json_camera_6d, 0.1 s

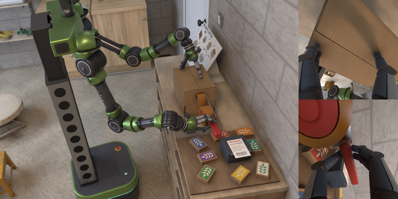R 324 118 1537, 98 -15 10, -3 -72 -69, 16, tips 0 -18 145, 12 14 145, -12 17 146. L 253 -167 1789, 8 79 61, 64 43 -64, 126, tips 0 75 145, 12 -76 146, -12 -76 146. Base. Camera 1193, -8 -79 -61
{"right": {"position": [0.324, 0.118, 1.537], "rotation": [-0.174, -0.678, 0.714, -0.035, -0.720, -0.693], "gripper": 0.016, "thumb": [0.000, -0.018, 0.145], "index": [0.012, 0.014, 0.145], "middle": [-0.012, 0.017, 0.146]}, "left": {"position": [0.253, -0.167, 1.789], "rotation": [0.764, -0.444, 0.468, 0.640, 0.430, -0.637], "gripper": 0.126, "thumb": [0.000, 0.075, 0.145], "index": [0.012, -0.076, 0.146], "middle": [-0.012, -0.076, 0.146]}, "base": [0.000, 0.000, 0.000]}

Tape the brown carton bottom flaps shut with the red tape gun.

{"right": {"position": [0.323, 0.100, 1.526], "rotation": [-0.183, -0.678, 0.712, -0.034, -0.720, -0.693], "gripper": 0.001, "thumb": [0.000, 0.003, 0.136], "index": [0.012, 0.001, 0.141], "middle": [-0.012, -0.001, 0.139]}, "left": {"position": [0.252, -0.163, 1.792], "rotation": [0.765, -0.440, 0.470, 0.639, 0.429, -0.638], "gripper": 0.119, "thumb": [0.000, 0.074, 0.145], "index": [0.012, -0.071, 0.148], "middle": [-0.012, -0.070, 0.148]}, "base": [0.000, 0.000, 0.000]}
